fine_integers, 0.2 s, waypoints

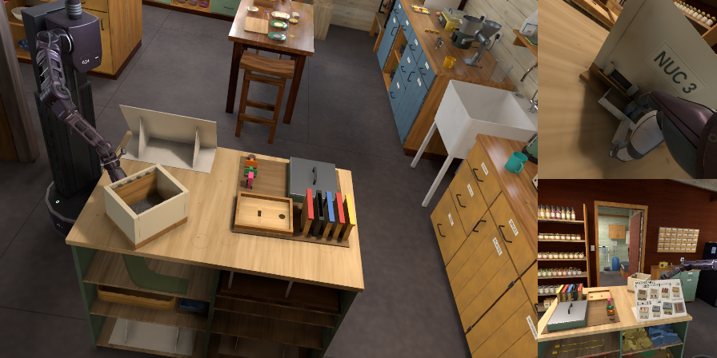R 637 -329 28, 5 0 -100, 97 -22 5, 53, tips 12 6 105, 19 72 105, 5 72 105, -9 35 52, -18 33 47. Base. Camera 1629 -1234 1327, -29 70 -65, 85 51 17
63687,-32862,2786,24304,19368,577,5316,1206,612,10467,1941,7161,10543,513,7214,10526,-872,3469,5250,-1847,3335,4673,0,0,0

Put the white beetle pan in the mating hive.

63623,-32842,4281,24303,19368,571,5331,1206,596,10469,1944,7139,10543,509,7276,10528,-872,3427,5406,-1847,3335,4773,19,-1,0
